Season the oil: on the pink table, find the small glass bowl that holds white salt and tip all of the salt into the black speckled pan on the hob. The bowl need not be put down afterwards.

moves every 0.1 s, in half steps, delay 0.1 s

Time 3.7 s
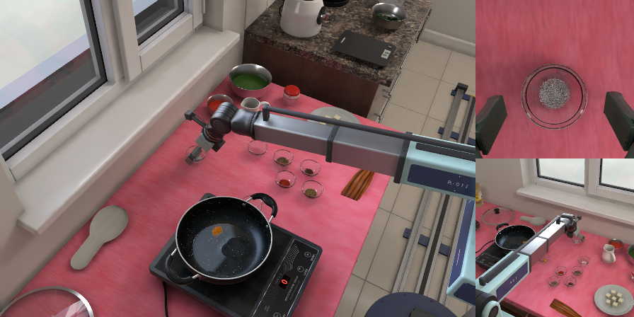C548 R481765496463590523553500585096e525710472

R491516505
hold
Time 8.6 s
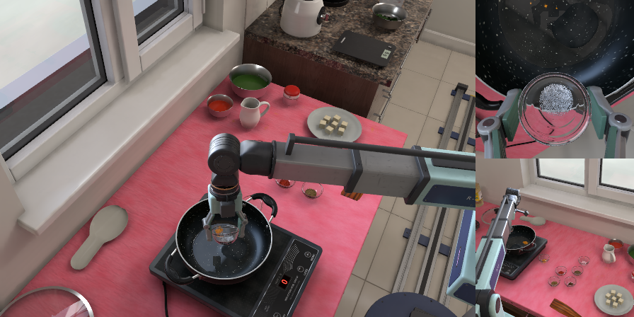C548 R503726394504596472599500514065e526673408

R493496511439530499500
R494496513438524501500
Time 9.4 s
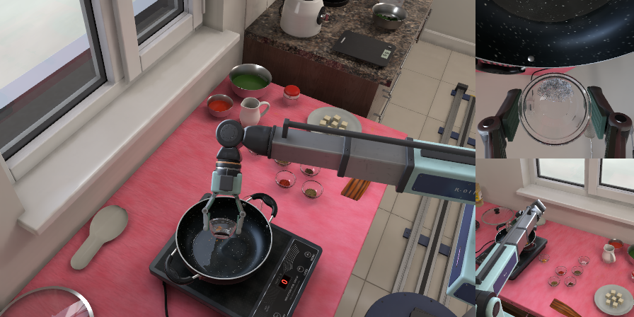C548 R502725397493559420600500491065e530690437

R500492512456500505500
R502490511458500504500
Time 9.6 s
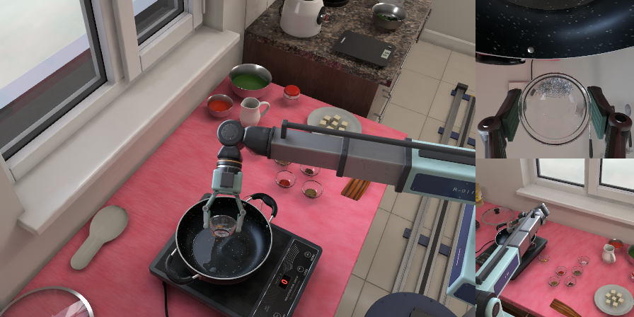C548 R502725398492551414600500490065e531695441

R502488511457500502500
R502484511458500504500
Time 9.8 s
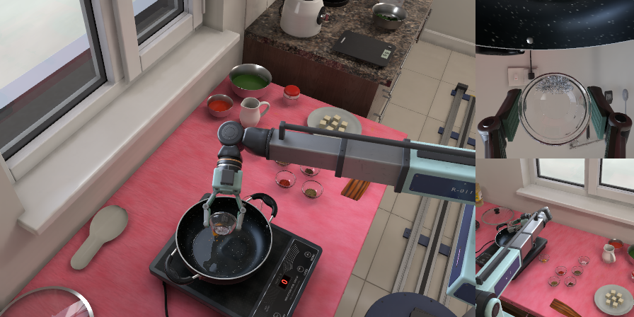C548 R502724399491538408600500490065e531700444

R500482512458500504500
R500476512458500504500
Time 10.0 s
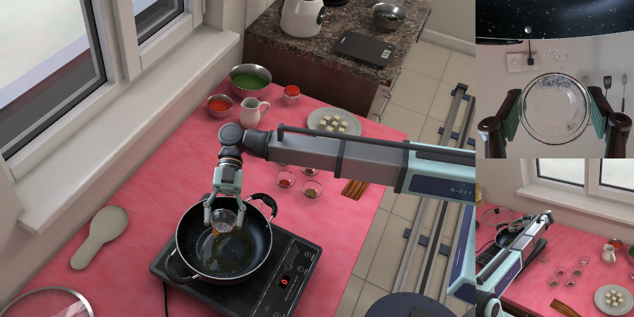C548 R502723400491527404600500491065e531704447

R502474511458500504500
R503472512457500502500
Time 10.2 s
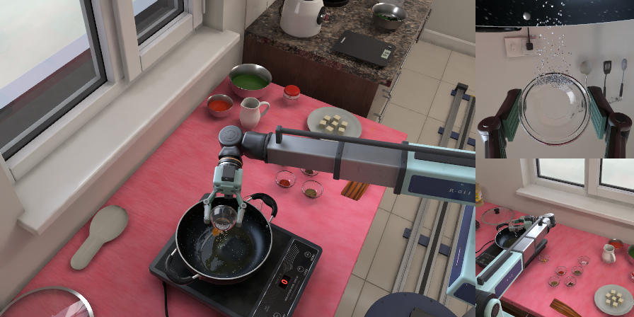C548 R502721400491518402600500490065e531708449

R503470512457500502500
R500466512458500504500
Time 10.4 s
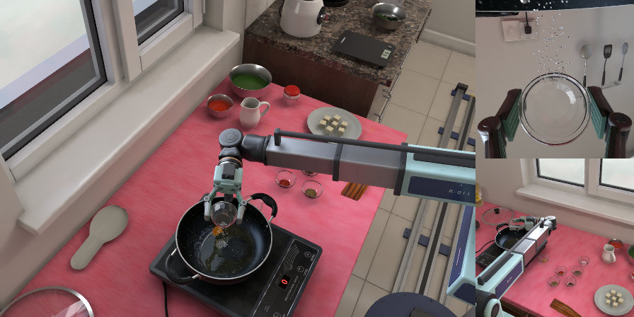C548 R502719402490503401600500490065e531712450

R500464512460500503500
R501468509465500504500
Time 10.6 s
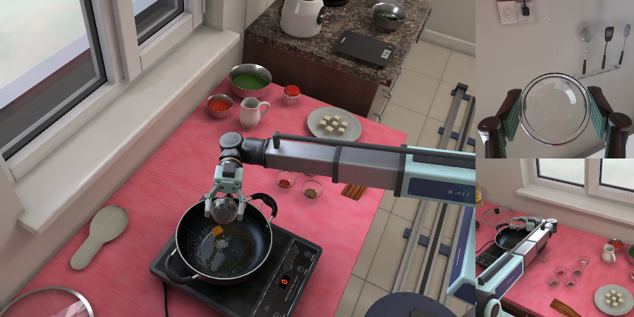C548 R503716403490491401600500490065e531716451

R501476506473500502500
hold
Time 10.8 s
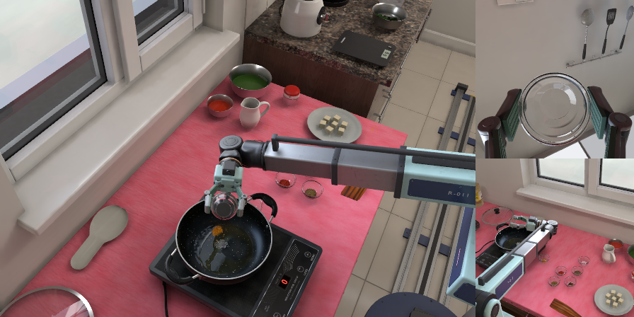C548 R503713403490481402600500490065e531718451

R500492500
hold
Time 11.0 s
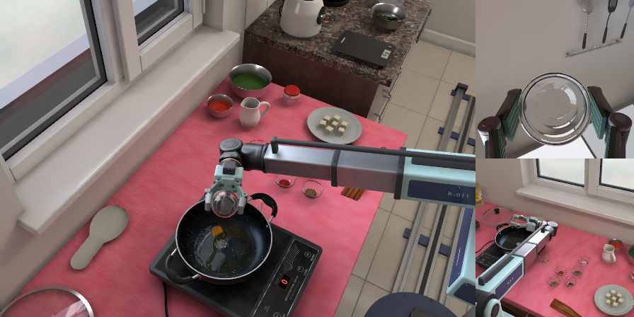C548 R503712404491475404600500490065e531720451

R500498500498500501500
hold
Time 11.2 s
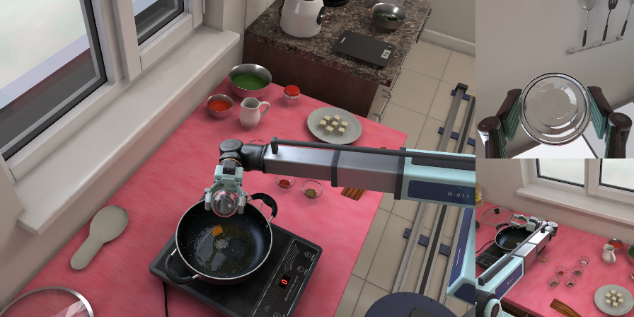C548 R503711404491474404600500490065e531720450

hold
hold
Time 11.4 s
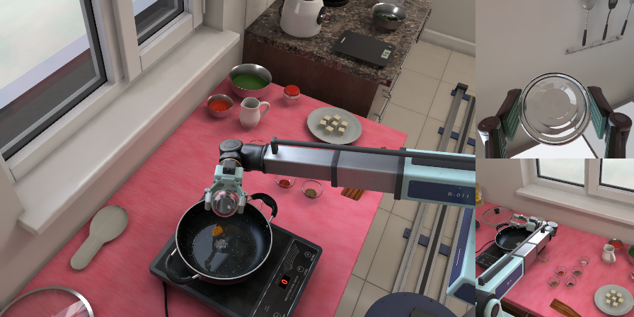C548 R503711404491474404600500490065e531720450

R499498503509500499500
R500496507518500499500
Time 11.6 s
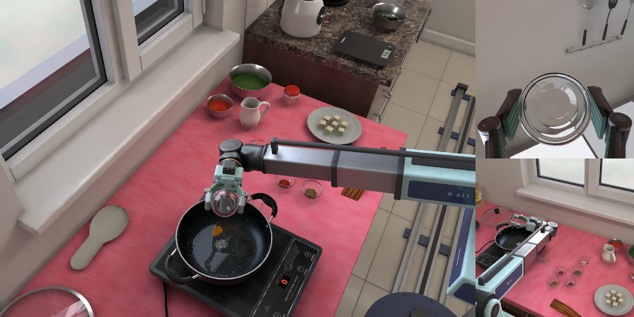C548 R503711404491474404600500490065e531720450

R500492516535500496500
R502490524551500496500
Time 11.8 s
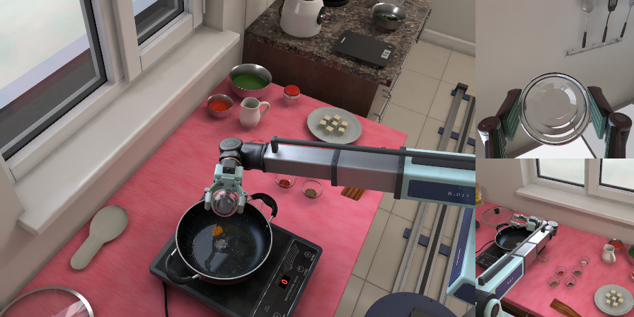C548 R503711404491477403600500490065e531718451

R503490537564500495500
R505488548573500494500
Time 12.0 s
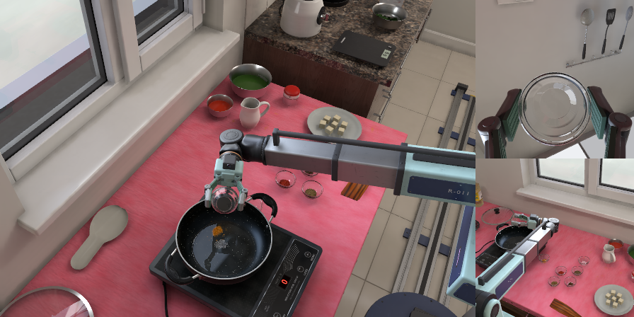C548 R503710406491489401600500490065e531712453

R506490561578500494500
R505492569580498495500
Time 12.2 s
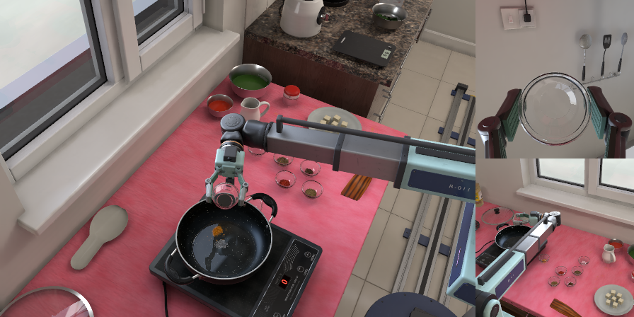C548 R503710409491508401600500491065e532702456

R506494573580494495500
R506496578580488495500
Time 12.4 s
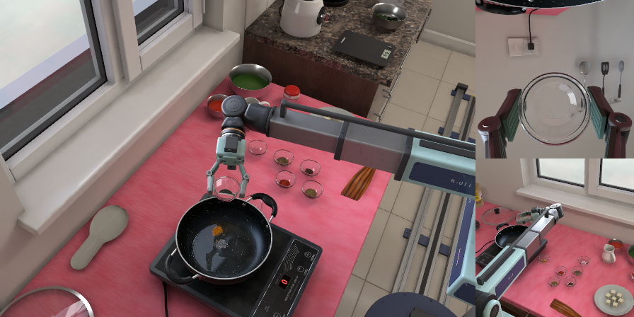C548 R504709414491530405600500491065e532690459

R507496579580482498500
R507498579579478500500
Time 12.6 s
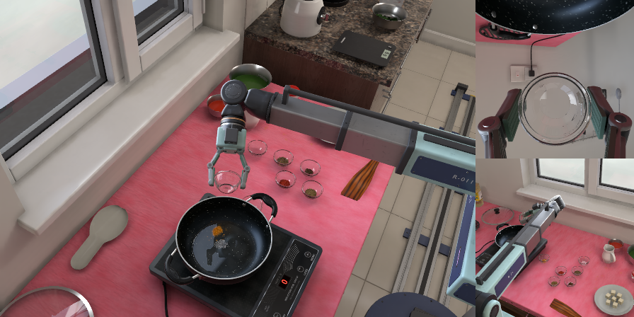C548 R504709419493546411600500492065e531680460

R506500578576472504500
R507502575575470505500
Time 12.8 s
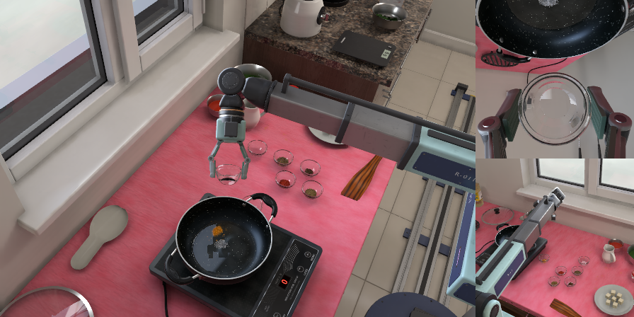C548 R505708427499568427600500499065e529671459

R506502573574466508500
R504502570573464511500
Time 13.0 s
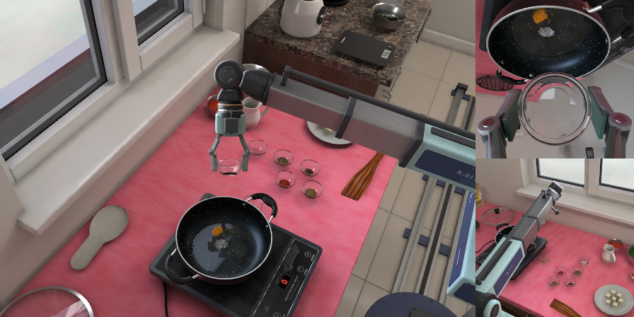C548 R506708433503582443600501507065e527664457

R503502565571462514500
R502504559568460518500
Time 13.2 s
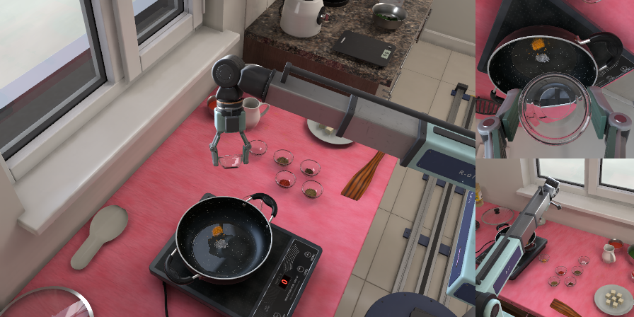C548 R506708439506592461599501516065e526659453

R503506554566458522500
R501506546563456526500
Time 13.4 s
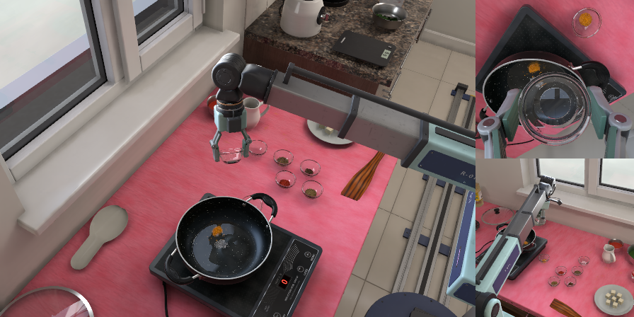C548 R506709444505598480596500527065e527657448

R500506539561454529500
R499506531558454531500
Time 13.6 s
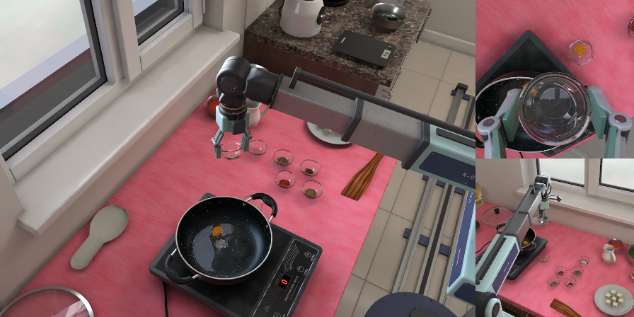C548 R507709448502600494594500535065e530656442

R499506522550458531500
R498506513542464529500
